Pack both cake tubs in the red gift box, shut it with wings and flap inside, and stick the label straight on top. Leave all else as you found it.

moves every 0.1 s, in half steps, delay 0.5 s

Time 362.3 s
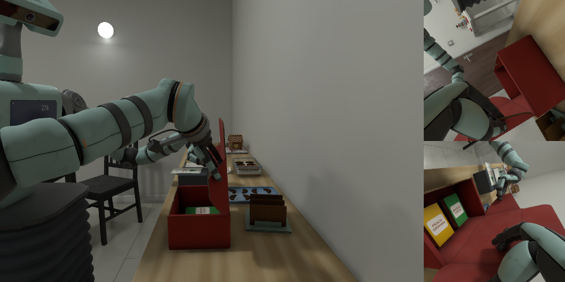C509 R502539394548587501513492599066t511499604i518579606m504577605e430517320 L495550455578535448556500583000t512468604i516458604m504456605e411559514

R489500521508512496500m500503500 L490502466500468498500
R491498518506508496500e502510510 L493502470500470498500e479520449
R493498516504504498500 L497502476500476498500e486512465
R495498512502502498500t502502500 L497500484500482500500t500484493e493508472
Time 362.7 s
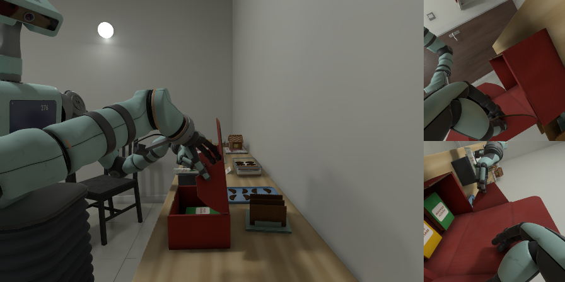C509 R498538398552586501531480593066t513500604i518579606m502577605e428521318 L491551448589533469533500595000t513468604i518458605m504457605e402568508

Rt500504500m501499500 L498500492502490500500e497504482
R496498502t500508501i500497500m501497500 L498500496e502502494
R496498502t500511501i500494501m501495500 L498500498
Rt500499500i500501500m500501500
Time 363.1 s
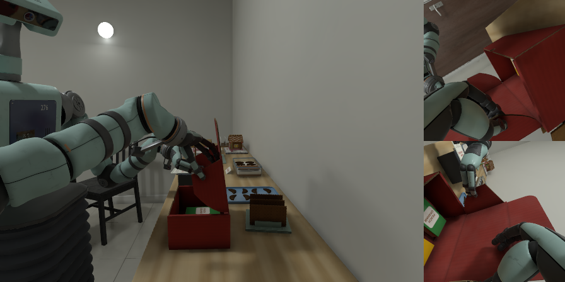C509 R497539402554584502536475590067t513499605i518579606m503579605e428523320 L490551443595531489511501599000t514467604i519457605m504457605e396573498

Rm500502500
R498498502500500498500t500495499i500503499 L498500500t501485494m500507496
R492502500498500492500 L494502500e499498510
R484506501497498486500 L492506500500502500500e497498518
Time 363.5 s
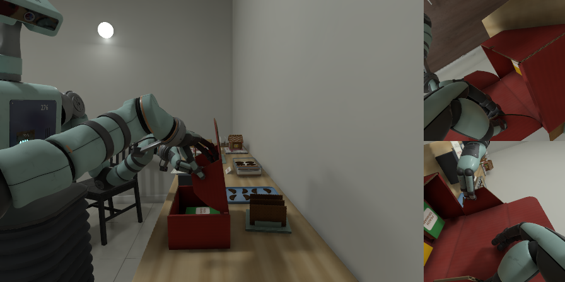C509 R496539403554584502537474590061t513503605i518576606m503577605e429524320 L490552442595530494506500600000t513467603i519457605m504457605e396574495

R478508501497498482500 L490510501500502498500e493498522
R476512499497498478500t501502500 L488512501500502498500e489500523
R474516501499498474500t501503501 L488516503500502498500e487502517
R474518501501498472500 L488520503e483504511
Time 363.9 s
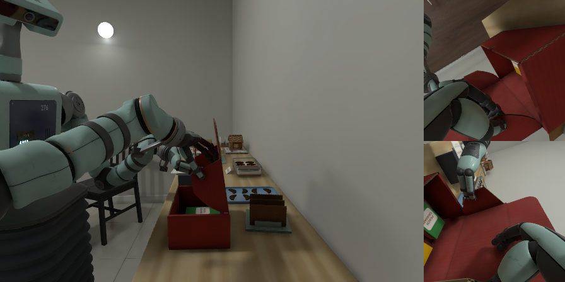C509 R496539403557582501536474590068t512498604i518578605m503578605e428525320 L490552442595531494507500600000t514467603i519457605m505457605e396573496

R474520501502500470500t502503501 L488520505500500498500
R474522499502502468500 L490522504
R476522501500500470500t502503500 L492522506500500498500
R480522501501500472500t502503500 L494520506500500498500
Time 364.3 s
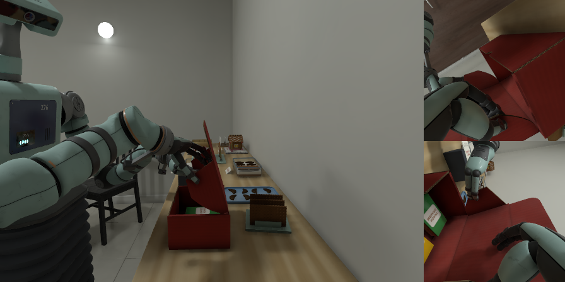C509 R492542403569572501530471591068t512498604i518578605m503578605e422533318 L488555442595529493508500600000t513467604i519457605m505457605e393573500

R482520501501500474500 L494520506500500498500
R484518501501500478500 L496518504500500498500
R488512503499500484500 L498514504
R494506502500502492500 L498512504
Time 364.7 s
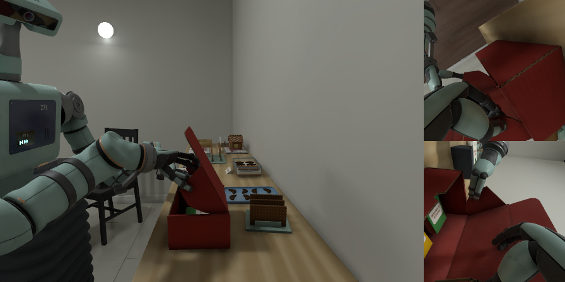C509 R487546403584555501522464591067t512499605i518578605m503578605e412546318 L486560443596527493508500600000t513468604i518457605m505457604e389574502

hold
R500498502500500498500
Lt504484494i498510496m499507496
Rt500502501
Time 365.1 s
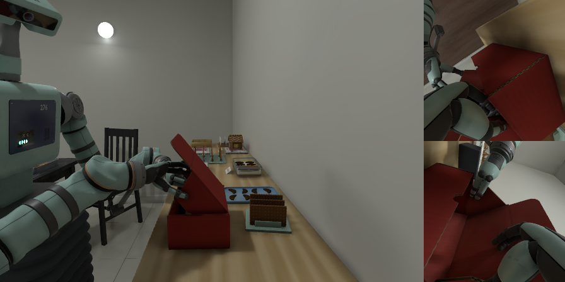C509 R484550403591540501516461591066t513500604i518578605m503579605e403555320 L485563444596526492508500600000t512468604i518457605m505457604e387575504

hold
hold
R500496504t500503500
Lt506484494i500511495
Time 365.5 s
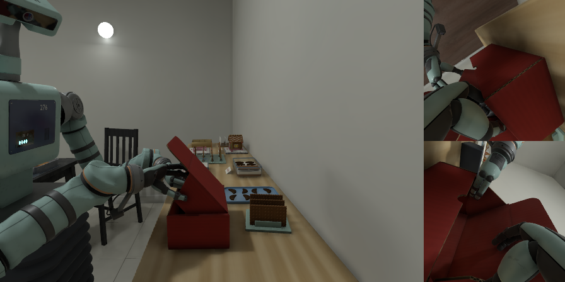C509 R484551403592539501516461591066t514500604i518578605m503579605e402556321 L485564444596526492508500600000t511468604i518457605m504457604e386575504

R500498504
hold
hold
R480486495t499500500i500503500m500503500
R463476482500500502500t499493500i500508500m500508500
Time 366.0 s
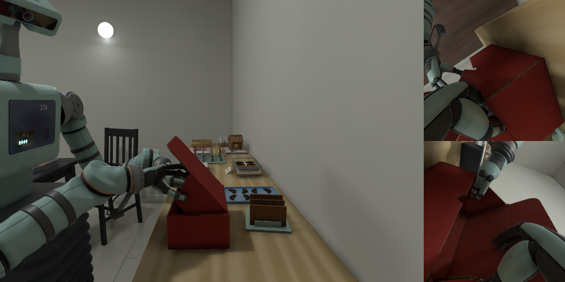C509 R484551403592539501516461591066t513500605i518578605m503579605e402556321 L485564444596526492508500600000t511468604i517457605m503457604e386575504

R463474450500500508500t500489499m500511500
R474476421499500516500i500506499m500508500
R488474411499500524500i500503499 L500502502
R500466416499500528500 Lt506483493i497510495
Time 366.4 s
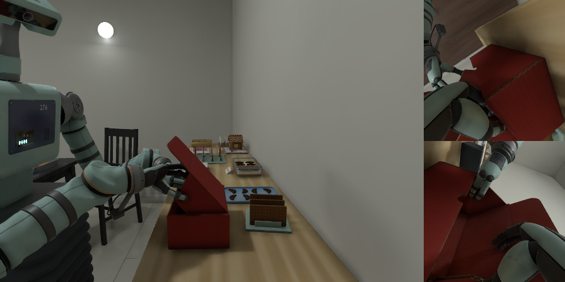C509 R483550403592539501516461591066t513500604i518578605m503579605e401556320 L485564444596526492508500600000t511468604i520458605m503457604e386575504

R515446445500500532500
R527432477500504534500
R536434504504512532500
R541444526507520530500
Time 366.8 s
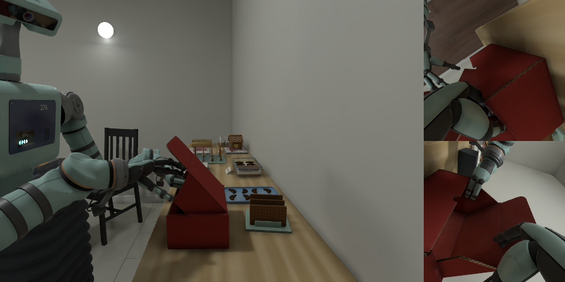C509 R476546390588547501519462591081t513491604i518587605m503589605e396541305 L485564444596526492508500600000t511468604i520458605m503457604e386575504

R540458546507522528500
R537468562507522528500
R532474575507522526500 Lt507483493
R526478581505522526500
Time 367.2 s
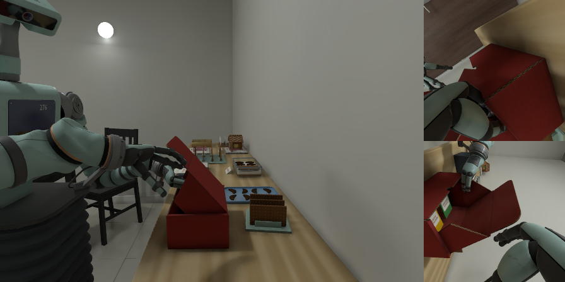C509 R480535380575566500529467590081t513490603i518587605m503589605e404516298 L485564444596526492508500600000t511468604i518458605m503457604e386575504

R516480581505524526500
R510480578507524524500
R506480570509526522500
R501480564509526522500
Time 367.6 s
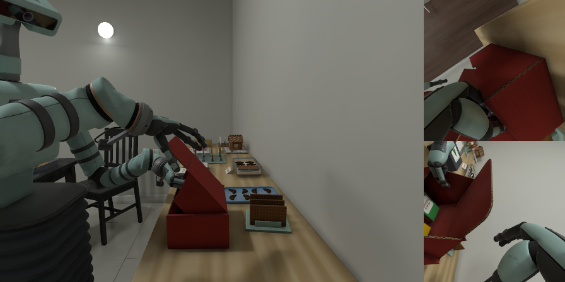C509 R489527390558581494550470581081t513490603i518587605m503589605e424515312 L485564444596526493508500600000t511468604i518458605m503457604e386575504

R499482556509526522500
R501484552509526522500
R502486548511526519500
R502488544511528519500 Lt508483493m501507497
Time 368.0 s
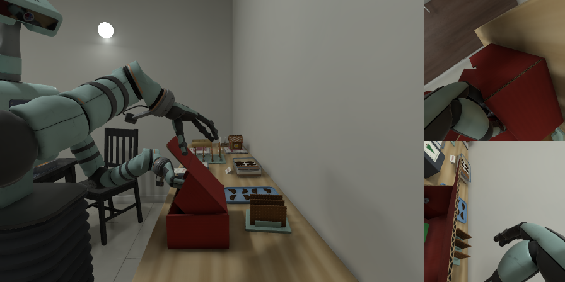C509 R492524407540591489569478569081t513490603i518587605m503589605e439510330 L485564444596526492508500600000t511468604i518458605m503457604e386575504

R502492540511528521500
R502494538511526521500
R502498536509526522500
R500504534509524520500
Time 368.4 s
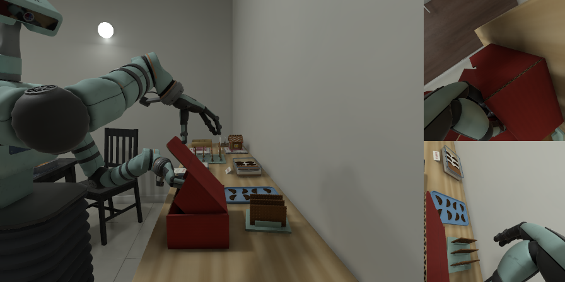C509 R492521420521597490585487552081t513490603i518587605m503589605e446503345 L485564444596526492508500600000t511468604i518458605m503457604e386575504

R495514528507518514500
R493518520504510508500
R493512510
hold
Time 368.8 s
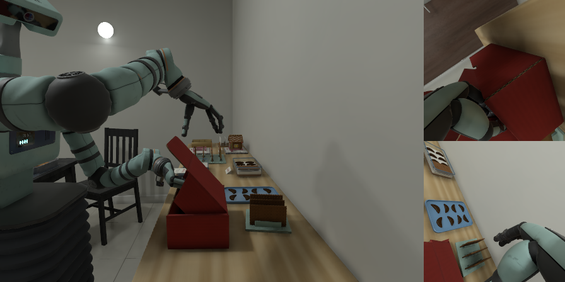C509 R493520428503600495595498532081t513490603i518587605m503589605e448498356 L485564444596526492508500600000t512468604i518457605m504457605e386575504

R498498500
hold
Lt509483493i498511495m500508496
hold
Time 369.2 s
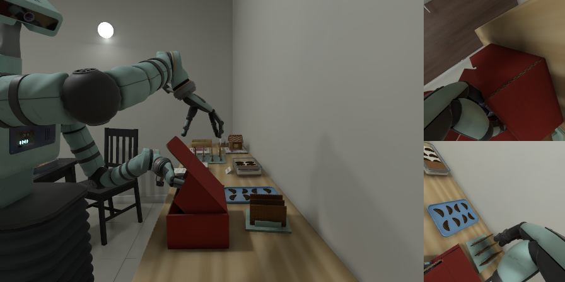C509 R492523434493600500598507521081t513490603i518587605m503589605e449498361 L485564444596526492508500600000t512468604i518457605m504457605e386575504

R498498498
hold
hold
hold
R486506499502502500500t500510501i500495500m500495500
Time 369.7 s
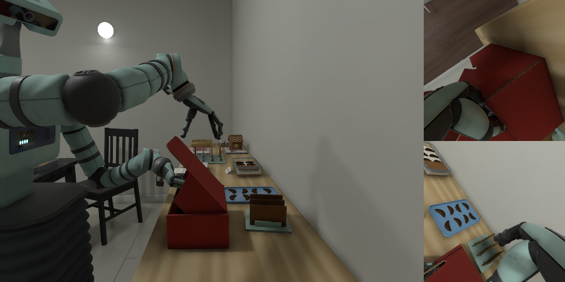C509 R492524434494600500597506521081t513490603i518587605m503589605e449498361 L485564444596526492508500600000t512468604i516457605m503457605e386575504

R472514499t500515501i500489500m500489500
R466518498500500498500t500515501i500490500m500488500
R466520498500500494500t500512500i500493499m500488500
R468524500500500492500t500505500i500493499m500488500
R472530499499500490500t500506500i500491500m500490500
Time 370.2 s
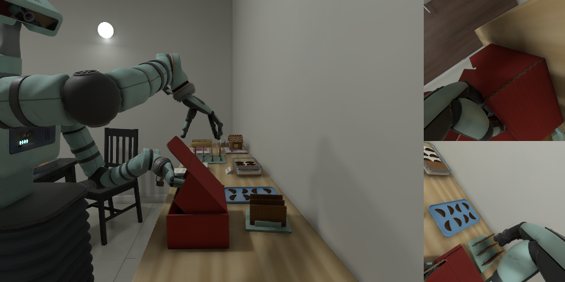C509 R491524434494600500598506521081t513490603i518587605m503589605e449498360 L485564444596526492508500600000t511468604i516457605m502457605e386575504

R478536499499500488500t501508500i500496500m500499500 Li501510496m502507496
R484540499499500486500t501518497i500491499m500497499
R490542499501500484500t502526494i500485498m500493499
R498542498501500482500t502520495m500492499
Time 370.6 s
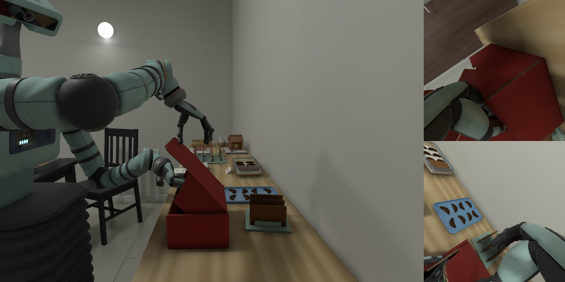C509 R484529434497600501598503521055t512508605i518575606m503575605e448500357 L485564444596526492508500600000t511468604i516457605m502457605e386575504

R506540500499500484500t500487502i500505501m500500501 Li499510495m499508495
R512540499499500486500t499477504i500509501m500503501
R516536499499500486500t499474504i500510501
R518530497499500486500t499481501i500506500 Lt510483493i498511495m501507496
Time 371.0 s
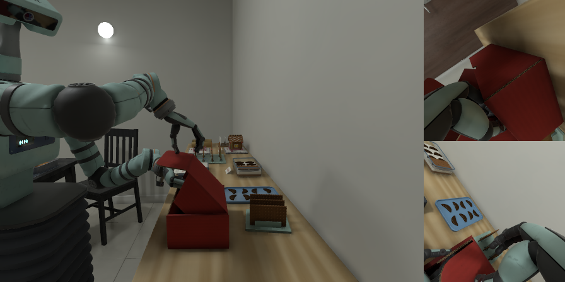C509 R480536434506600500598494520035t513519604i518565605m503569605e448506355 L485564444596526492508500600000t512468604i518457605m505457605e386575504

R518520497499500488500
R516512497499500490500t499499500i500499500m500499500
R512506497499500490500t500511500i500495500m500497500
R508504498t500514500m500497499
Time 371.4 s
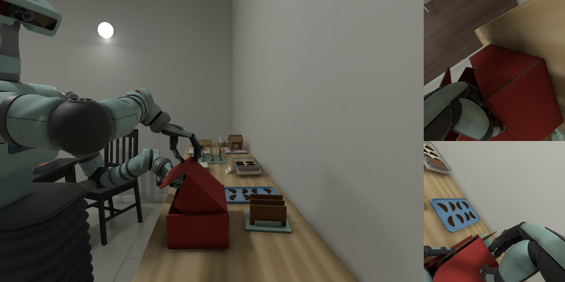C509 R482543434518598501596482520039t513514604i518566605m503566605e447512354 L485564444596526492508500600000t511468604i519457605m502457604e386575504

R506504498500500496500
Ri500498500
hold
hold
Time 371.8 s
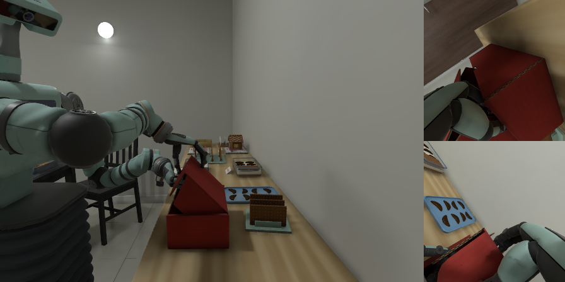C509 R486546433526597500595475521056t513499604i518569605m503566605e446514354 L485564444596526492508500600000t511468604i519457605m502457604e386575504

L500498500500500500500
Ri500497499
hold
hold
